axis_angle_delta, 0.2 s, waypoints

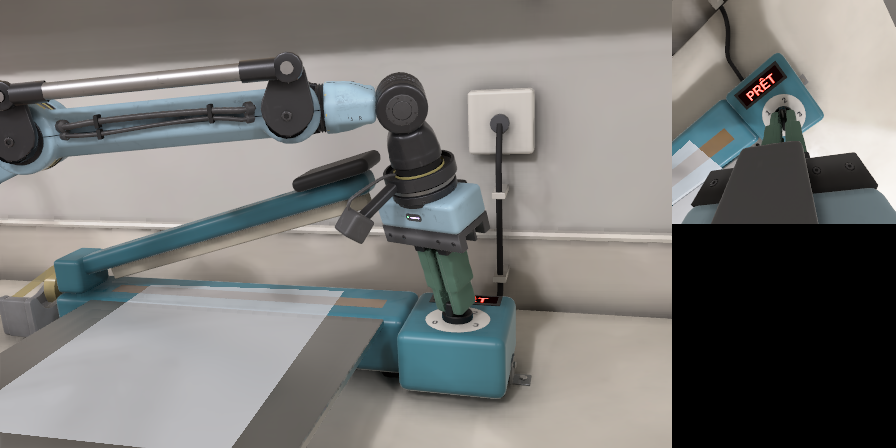R 595 207 102, 16 22 -96, 89 -46 5, 10. Camera 718 -471 378, -33 90 -27, 94 32 -7

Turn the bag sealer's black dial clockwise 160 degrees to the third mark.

position: 0.2 0.1 -0.2; rotation: 0.22 0.18 -0.96 11.5; gripper: 0.8
